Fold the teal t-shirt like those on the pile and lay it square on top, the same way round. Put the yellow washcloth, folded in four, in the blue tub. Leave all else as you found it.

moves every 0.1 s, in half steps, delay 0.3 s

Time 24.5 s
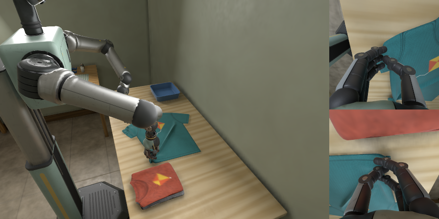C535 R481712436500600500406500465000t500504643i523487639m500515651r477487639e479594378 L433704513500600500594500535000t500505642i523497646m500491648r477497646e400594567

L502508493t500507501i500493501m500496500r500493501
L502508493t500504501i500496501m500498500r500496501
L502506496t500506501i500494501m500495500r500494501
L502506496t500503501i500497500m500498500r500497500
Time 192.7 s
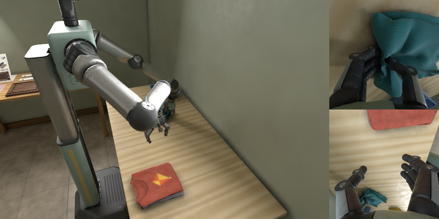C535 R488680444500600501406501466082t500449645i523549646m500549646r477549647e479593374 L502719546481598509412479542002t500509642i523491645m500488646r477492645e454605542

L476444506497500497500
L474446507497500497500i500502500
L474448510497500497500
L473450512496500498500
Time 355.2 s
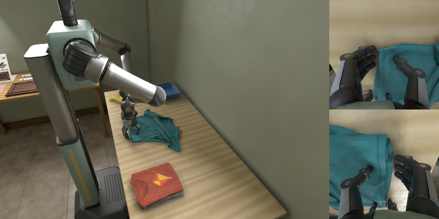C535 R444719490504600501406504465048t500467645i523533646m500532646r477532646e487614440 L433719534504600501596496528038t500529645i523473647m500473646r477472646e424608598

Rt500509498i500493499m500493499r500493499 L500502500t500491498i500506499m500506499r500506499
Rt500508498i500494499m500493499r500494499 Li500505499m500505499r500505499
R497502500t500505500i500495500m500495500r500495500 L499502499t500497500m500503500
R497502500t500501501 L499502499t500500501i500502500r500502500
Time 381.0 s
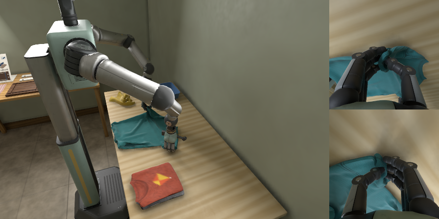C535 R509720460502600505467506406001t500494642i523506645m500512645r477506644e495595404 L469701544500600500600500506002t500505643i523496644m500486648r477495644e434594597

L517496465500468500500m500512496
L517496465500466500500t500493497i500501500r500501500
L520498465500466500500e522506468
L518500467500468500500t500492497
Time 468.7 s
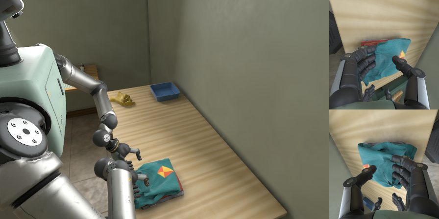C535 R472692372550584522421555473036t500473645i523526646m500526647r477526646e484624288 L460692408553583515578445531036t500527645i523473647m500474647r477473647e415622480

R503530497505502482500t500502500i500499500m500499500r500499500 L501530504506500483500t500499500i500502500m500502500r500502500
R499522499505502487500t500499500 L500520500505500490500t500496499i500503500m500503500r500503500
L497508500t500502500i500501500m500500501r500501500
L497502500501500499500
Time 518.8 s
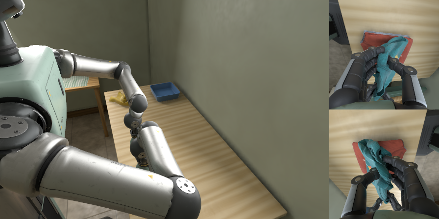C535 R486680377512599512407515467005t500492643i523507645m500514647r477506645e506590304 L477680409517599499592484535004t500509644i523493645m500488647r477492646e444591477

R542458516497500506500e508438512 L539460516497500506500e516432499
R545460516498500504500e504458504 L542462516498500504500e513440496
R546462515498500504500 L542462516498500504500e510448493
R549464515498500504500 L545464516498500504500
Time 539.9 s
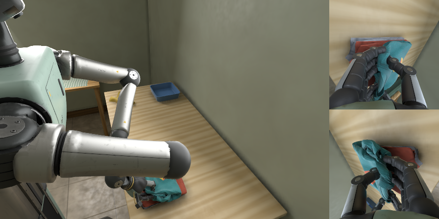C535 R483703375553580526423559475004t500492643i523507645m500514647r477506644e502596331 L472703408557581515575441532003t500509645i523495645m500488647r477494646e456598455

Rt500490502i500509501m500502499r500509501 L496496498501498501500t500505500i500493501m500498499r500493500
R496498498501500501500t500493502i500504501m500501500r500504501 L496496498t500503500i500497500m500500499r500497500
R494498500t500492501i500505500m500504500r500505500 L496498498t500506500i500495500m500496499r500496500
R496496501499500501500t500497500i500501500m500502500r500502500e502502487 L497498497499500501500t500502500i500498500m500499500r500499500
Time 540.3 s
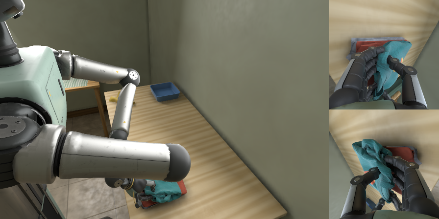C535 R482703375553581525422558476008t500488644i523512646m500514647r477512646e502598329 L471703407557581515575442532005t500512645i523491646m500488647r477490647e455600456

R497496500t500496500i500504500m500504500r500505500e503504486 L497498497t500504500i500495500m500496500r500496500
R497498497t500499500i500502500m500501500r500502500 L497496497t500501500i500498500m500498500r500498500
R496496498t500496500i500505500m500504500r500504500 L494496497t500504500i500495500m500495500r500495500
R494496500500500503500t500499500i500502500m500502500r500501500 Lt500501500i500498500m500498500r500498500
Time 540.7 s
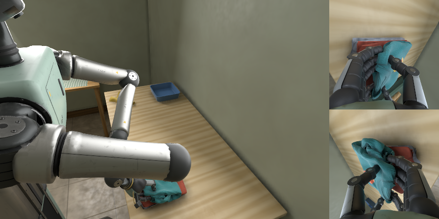C535 R482702375552582525422557476019t500481645i523517647m500517647r477517646e502598327 L471702407556582515575443533012t500516645i523487646m500486646r477486647e455599456

Rt500496500i500504500m500505500r500504500 L496498498500500503500t500504500i500495500m500496500r500496500
Rt500499500i500501500m500501500r500501500 Lt500502500i500499500m500499500r500499500
R496496498t500495500i500504500m500504500r500504500 L497496500t500505500i500496500m500496500r500496500
R496496498499500501500t500493500i500507500m500506500r500507500 Lt500507500i500493500m500493500r500493500
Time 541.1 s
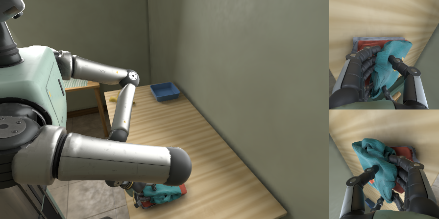C535 R481702374551582525421556476024t500478645i523520647m500520647r477520646e502597327 L471702407556582515575443532018t500519645i523483646m500482646r477482647e454600456

Rt500491500i500508500m500508500r500509500 L496498498t500510500i500490500m500490500r500490500
Lt500509500i500491500m500491500r500491500
hold
Rr500501500
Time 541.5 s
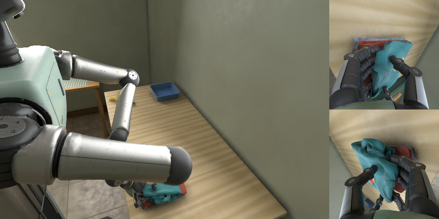C535 R481702374550583524421556475035t500473645i523526647m500525647r477525646e502597327 L470702407555582515576444532029t500524645i523477646m500477646r477477647e454600457

hold
R496498498i500501500m500501500r500501500 Lt500502500i500499500m500499500r500499500
R489498497 L490498495499502501500t500501500
R482498495t500499500i500502500m500501500 L482498492t500501500i500499500m500499500r500499500
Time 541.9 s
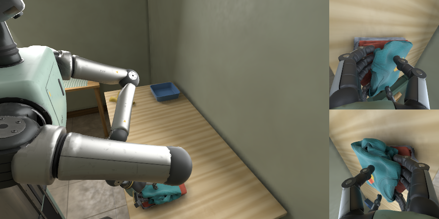C535 R481702374550583524421555475044t500468645i523530647m500530647r477530647e502597327 L470702407555582515576444532044t500531645i523470646m500470646r477470647e454600457

R473498492t500498500m500502500r500501500 L471496489t500502500i500498500m500498500r500498500e493518495
R465496489501500499500t500499500 L464496487e483536499
R460496486t500498500i500502500m500502500r500502500e479554460 L461496484499500499500t500502500i500498500m500498500r500498500e467552509
R460498486e471568437 L461498484e453566514
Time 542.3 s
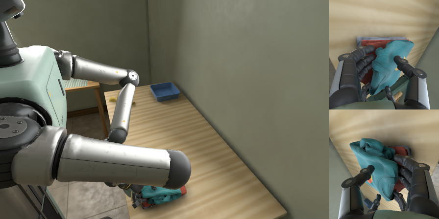C535 R478702373550583524421555475046t500467645i523531647m500531647r477531647e501601325 L467702406554583514577445532046t500533645i523469646m500469646r477469647e454602457

R460498486i500501500e460574425 L457498480e418594524
R458496484e455568425 L457496480500500500500e378606539
R461494484e461550438 L457496488e378586536
R462494486t500499500i500501500m500501500r500501500e471532454 L459494491501500499500t500501500i500499500m500499500r500499500e410552523
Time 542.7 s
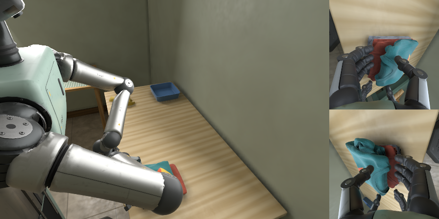C535 R470702370550583525420555475049t500466645i523533647m500533647r477533646e494616312 L459702402554583513577445533049t500534645i523467646m500467646r477467647e441617460

R471488489500500503500e478520458 L468490492500500500500e444526516
R481482488498498507500t500498500r500501500e476518451 L476486498498500504500t500502500e455512519
R486472485497498508500i500502500m500502500r500502500e462522429 L480474502497502508500i500498500m500498500r500498500e437514529
R491462484498500510500r500501500e443526409 L481462504495502510500e408518530
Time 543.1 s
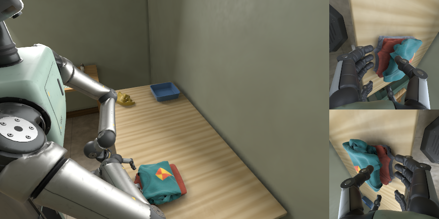C535 R462700367550583524420555475050t500465645i523533647m500533647r477533646e486625299 L451701400553584513577445532050t500534645i523467646m500467646r477467647e420631466

R494460484498500510500t500497500i500503500m500503500r500503500e426526405 L481458506495500510500t500503500i500498500m500497500r500497500e389524521
R498460489497498508500t500498500i500501500m500501500r500501500e416526415 L486460508497500508500t500502500m500499500r500499500
R505464490497498508500t500496500i500504500m500504500r500504500e405524424 L494462511497502508500t500504500i500496500m500497500r500497500
R512466492498498507500t500498500i500501500m500501500r500501500e396524438 L502466511497502508500t500502500i500498500m500499500r500499500
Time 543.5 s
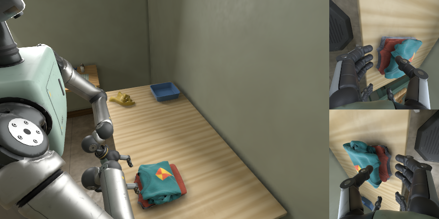C535 R461694364543588522416548474053t500464645i523535647m500535647r477535646e473631281 L447694401547588510581452534053t500536645i523465646m500465646r477465647e400635471

R519466496500498506500t500496500i500504500m500505500r500505500e379530454 L508468514497500506500t500505500i500496500m500495500r500495500
R521466497498498504500t500498500i500501500m500501500r500501500e358534476 L512468516497500506500t500502500i500499500m500498500r500498500
R524468500497500506500t500495500i500505500m500504500r500505500e341538508 L518466519497502506500t500504500i500496500m500495500r500495500
R527468500497500506500t500498500i500502500m500501500r500501500e338536543 L518470522498502507500t500501500i500498500m500499500r500499500
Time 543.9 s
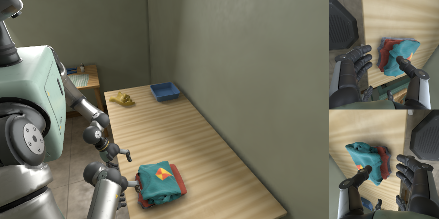C535 R463687362536591521413541472059t500461645i523537647m500537647r477537646e448637267 L447688404541591508584459534058t500539645i523463646m500463646r477463647e373641465

R534470498497500506500t500496500i500504500m500504500r500504500e348534578 L525472524500500506500t500505500i500495500m500496500r500496500
R538472500498500504500t500499500i500501500m500502500r500501500e381528602 L529472525500500506500t500502500i500499500m500499500r500499500
R541476503498500504500t500495500i500504500m500505500r500505500e419522607 L534476525498500507500t500505500i500496500m500496500r500496500
R541480506498500504500t500498500i500501500m500502500r500502500 L535480523497500506500t500502500i500499500m500498500r500498500
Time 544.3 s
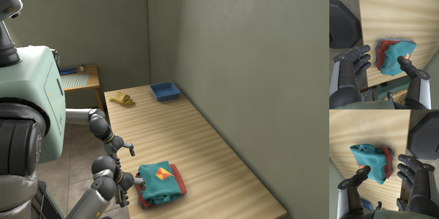C535 R468681361531593519411535470065t500458645i523541647m500540647r477540646e410645276 L451682408536593505587464534064t500542645i523459646m500460646r477460647e354647437

R535484506497500503500t500495500i500505500m500504500r500504500 L529484517498500504500t500505500i500495500m500495500r500495500
R524488505499500501500t500495500i500505500m500504500r500504500 L522488512t500505500i500495500m500495500r500495500
R511492503t500496500 L513492505t500504500m500496500r500496500
Li500498500
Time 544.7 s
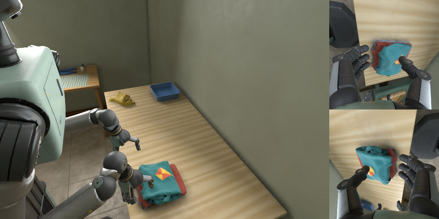C535 R476678361527595518410531470071t500455645i523543647m500544647r477544646e397648297 L457678413531595503589469535071t500545645i523457646m500456646r477456647e356649412

hold
R499498501500500500500
hold
hold
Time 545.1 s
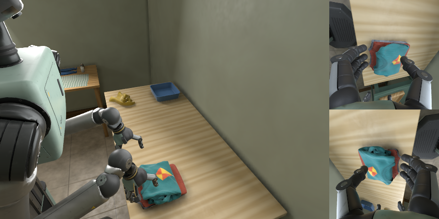C535 R478677362527595517410531470078t500451645i523547647m500547647r477547646e397649300 L459677414531595504588469535078t500549645i523453646m500453646r477453647e358649411

hold
hold
R510498505501506501500t500502500i500499500m500499500r500499500 L511498503499494501500t500498500i500501500m500501500
R522498509501514504500t500506500i500498500m500498500r500497500 L525498507496486504500t500494500i500503500m500503500r500502500
R539500516501524507500t500502500i500499500m500499500r500498500 L542500510493478504500t500498500i500502500m500502500r500501500
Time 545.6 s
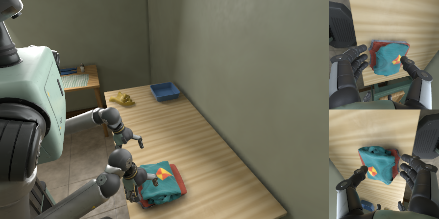C535 R478677362527595517410531470078t500451645i523547647m500547647r477547646e397649300 L459677414532595504588469535078t500549645i523453646m500453646r477453647e358649411

R552500520502530509500t500504500i500496500m500496500r500496500 L552500512491472505500t500496500i500504500m500505500r500505500
R554500523504532510500i500495500m500495500r500495500 L556500514491468505500i500505500m500505500r500505500
R551498523504532510500t500504500i500494500m500494500r500493500 L555498512491466505500t500496500i500507500m500506500r500506500
R549496523504532510500t500507500i500492500m500492500r500492500 L552498512491468505500t500493500i500508500m500505500r500507500
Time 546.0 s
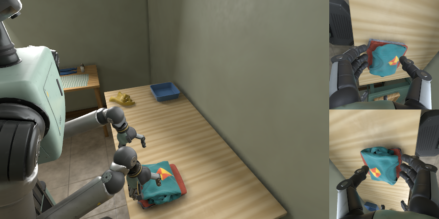C535 R484677364525596515406528482074t500454645i523546647m500546647r477545646e404651308 L465677416529596504584473547073t500546645i523455646m500455646r477454647e369651409

R547496522504532510500t500509500i500490500m500494500 L551498510491468505500t500491500m500506500r500509500
R546498520504532510500t500511500i500489500m500493500r500493500 L549498512491468505500t500489500i500507500m500508500r500511500
R547500519504532510500t500511500i500490500m500494500r500494500 L549498512490468504500t500489500i500506500m500510500r500511500
R546498520504532510500t500510500i500495500m500492500r500492500 L551498510490468504500t500489500i500508500m500511500r500506500
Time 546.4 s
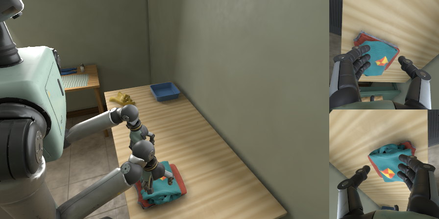C535 R496677369520597512402520506062t500459645i523539647m500538647r477538646e416653318 L478677419523597503571481568062t500541645i523462646m500461646r477461647e384653409

R542498519502532509500t500505500i500495500m500491500 L548498510491468505500t500495500i500509500m500510500r500505500
R542500519503534506500t500506500i500495500m500495500r500495500 L548500510493466504500t500494500i500505500m500505500r500505500
R543504517504534504500t500506500i500495500m500495500r500495500 L548502510494466503500t500494500i500505500m500505500r500506500
R543508517504532504500i500495500m500495500r500495500 L548508510496468501500i500505500r500505500
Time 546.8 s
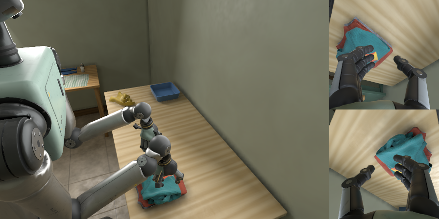C535 R506677374515598511405511530043t500470645i523529647m500531647r477530647e428652324 L489677421519598501553489584040t500529645i523470647m500472647r477471647e397652411

R545510519503532506500t500505500i500495500m500495500r500495500 L548512510496466501500t500495499i500503500r500502500
R545514519501534504500m500495500r500495500 L549516512496466501500t500490497i500505499m500505499r500505499
R542520519503534503500t500505498i500498499m500498499r500498499 L549520512496468501500t500497500i500502500m500502500r500503500
R540524517503534503500t500502500i500499500m500499500r500499500 L548524510496468501500t500499500i500501500m500500501r500501500
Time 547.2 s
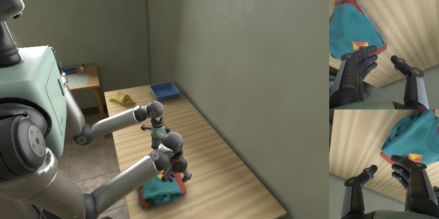C535 R516679378513599509415506553030t500476645i523523647m500524647r477524647e438650327 L500679423516599501531494595028t500524645i523476647m500478646r477477647e407650416

R539526518504534504500t500503500i500497500m500496500r500497500 L545526507496466501500t500497500i500502500m500502500r500502500
R536528516504532504500t500502499i500499500m500499500r500499500 L541528506496466501500t500500501i500501500m500501500r500501500
R533532515504532504500t500507498i500496499m500496499r500496499 L541532506496466501500t500498501i500504501m500505500r500504500
R529534514501534504500t500502500i500498500m500498500r500498500 L537534504496468501500i500504500
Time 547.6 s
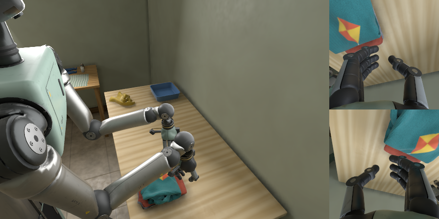C535 R526684382512599507431503573024t500480645i523520646m500521646r477521646e447648329 L511684426514599501506498600022t500519644i523479646m500479647r477480647e416647421

R525536512501532504500t500502501i500496501m500496501r500496501 L531536501494468500500t500498500i500505500m500504500r500504500
R519538509503530503500i500497501m500497501r500497501 L526538498494470500500t500495498i500502499m500502499
R514542509503526503500t500502500i500499500m500499500r500499500 L521542494497474500500t500490497i500504499m500504499r500504499
R510554510501516501500t500508497i500496498m500496498r500496498 L519552491500486500500t500499500i500500501m500501500r500501500
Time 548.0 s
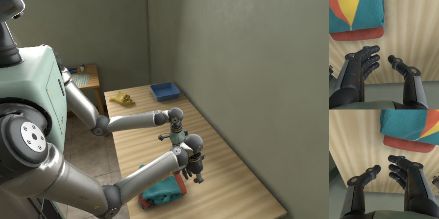C535 R533691385509599506452499588016t500484644i523517646m500518646r477518646e454645331 L520692427511599501481501598016t500518645i523482647m500483647r477483647e424643423

R505564512t500500501i500499500m500499500r500499500 L513564491500496500500t500502501i500501500
R500566508t500498500 L507564493
R498558504 L503558497i500501500
R497544500t500498500 L499544499
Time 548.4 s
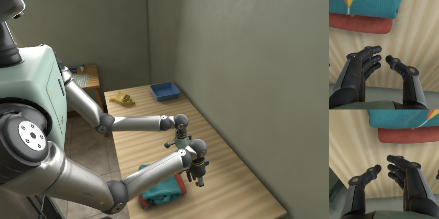C535 R537702387508600506466497594010t500487644i523514646m500514646r477515646e457643334 L525703426511599500466503594009t500513644i523485647m500486646r477486646e428640423

R496530498 L496530498
R496514498 L496516498
hold
R497498500
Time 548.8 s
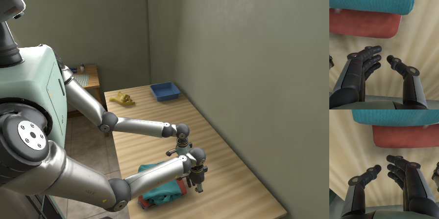C535 R537714388508600506466497594013t500484644i523514647m500515647r477515647e458643334 L526714425511599500466503594012t500515645i523485647m500486646r477486646e430639423

hold
hold
R494500497 L493498498
R490500495501500499500 L487498495
R485498495 L480498494500498500500
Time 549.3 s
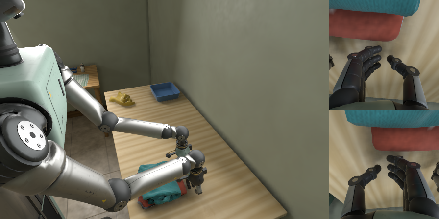C535 R536716388508599506466497594013t500484644i523514647m500515647r477515647e457643334 L526716425511599500466504594012t500516645i523486647m500486646r477486646e430639423

R483498497 L477496496
R482500501 L476498500
R483498505 L477498505
R483498508 L479500506
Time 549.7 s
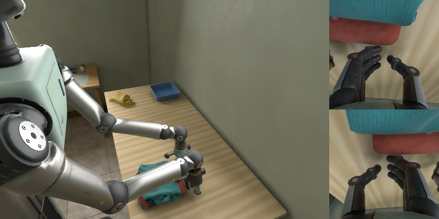C535 R534716388509599507466496594013t500484644i523514647m500515647r477515647e455644333 L522716424511599500465504594012t500516645i523486647m500486646r477486646e427641423

R484498509 L481498509
R487498509 L484498509
R491498508 L488498508
Ri500501500
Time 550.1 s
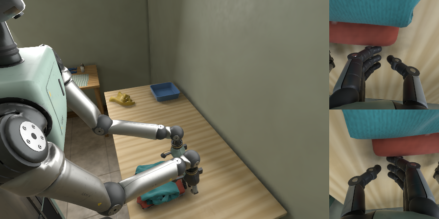C535 R531716389509599507466497594013t500484644i523514647m500515647r477515647e453645333 L518716426511599500465504594012t500516645i523486647m500486646r477486646e422644423

hold
hold
R497498500i500502500
hold
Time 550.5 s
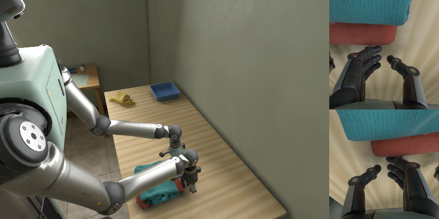C535 R530716390509599507466496594013t500484644i523514647m500515647r477515647e453645333 L517716427511599500465504594012t500516645i523486647m500486646r477486646e421644423

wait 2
Ri500501500
R499498499
R507490502 L507490502
R515476505 L517478506
R515452502 L515454508
R509432495i500499500 L507432507
R505420490 L498420507
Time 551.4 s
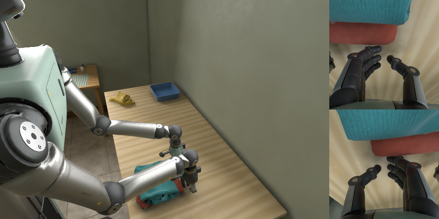C535 R531714391509599507466497594013t500484644i523515646m500515647r477515647e454644334 L518714427511599500465504594012t500516645i523486647m500486646r477486646e423643424

R500422492500498500500t500499501i500500501m500501500 L493422507501502499500t500501500i500499500m500499500r500499500
R499436496500490497500i500501500 L490436507503510497500
R494454497499480496500t500498501r500501500 L490452507504520499500t500502500
R489464494497472494500t500499500 L487462504506528497500i500499500m500499500r500499500
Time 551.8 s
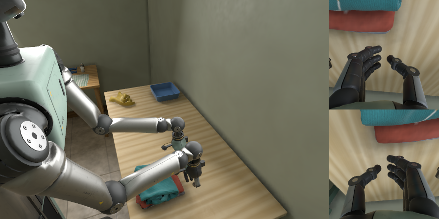C535 R533700390509599507465496594013t500484644i523515646m500515647r477515647e454644333 L520700429511599500466504594012t500516645i523486647m500486646r477486646e422644424

R485466492496470493500 L480466499506530497500i500499500m500499500r500499500
R478466488496468493500t500499500i500501500m500501500r500501500 L472468496506532497500t500502500i500498500m500498500r500498500
R472468485497468494500 L468468494507532496500
R467472482497468494500t500498500i500502500m500502500r500502500 L462472491507532496500t500502500i500498500m500498500r500498500
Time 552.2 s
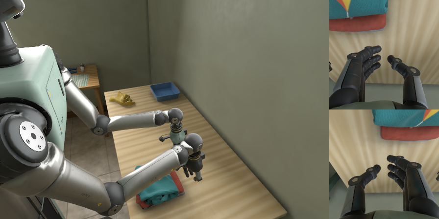C535 R532690389511599508451499587015t500483645i523516647m500516647r477516647e452646331 L518690430514599502481501598015t500517645i523484647m500485646r477485647e419645424

R462472483496468493500t500499500i500501500m500501500r500501500 L459472489506532497500
R460474480496470493500t500498500i500502500m500502500r500502500e470512479 L458474487506532497500t500502500m500498500r500498500e466512490
R458478479497468494500t500499500i500501500m500501500r500501500e464512479 L455478487507532496500i500499500
R456482478497468494500t500498500i500502500m500502500r500502500e460512483 L453482484507532496500i500498500m500498500r500498500
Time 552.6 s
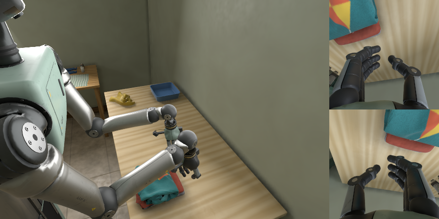C535 R526684386515599509431504573018t500481645i523517647m500517647r477517647e446648328 L510684429517598503505496600018t500519645i523483647m500483646r477483647e412648421

R453482478496468493500t500499500i500501500m500501500r500501500 L450482484506532497500t500501500
R451484477496468493500t500498500i500502500m500502500r500502500 L450486484506532497500t500502500i500498500
R451488477497468494500t500499500i500501500m500501500r500501500 L451488483507532496500m500499500r500499500
R453492478497468494500t500498500i500502500m500502500r500502500 L451492480507530496500t500502500i500498500m500498500r500498500
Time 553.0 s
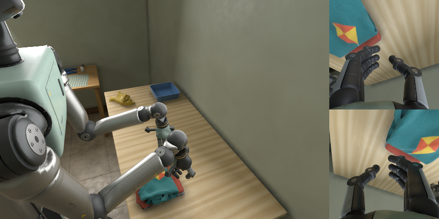C535 R517679381518598510416509554021t500480645i523518647m500518647r477519647e437651324 L501679426521598504529490595022t500521645i523481647m500481647r477481647e403651418

R453496478498468491500t500499500i500501500m500501500r500501500 L450496481509530498500i500499500m500499500r500499500
R447500478495470488500t500497500i500503500m500503500r500503500 L447500478510530496500t500503500i500497500m500497500r500497500
R440504476493472487500t500499500i500501500m500500499r500500499 L443502477513530493500t500501500i500499500m500499500r500499500
R433506475494472484500t500496500i500503500m500503500r500503500 L437506474514528492500t500503500i500497500m500496500r500496500
